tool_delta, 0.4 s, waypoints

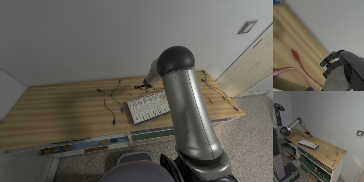R 77 562 466, 6 100 2, 4 -2 100, 34, tips 12 8 92, 12 70 93, 6 37 62, -8 34 55. Base. Head -8 52. Camera 674, 0 79 61, 100 0 0

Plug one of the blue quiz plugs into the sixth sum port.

R520510544503506535499t500501500i500500500m500500500r500500500 B500500500
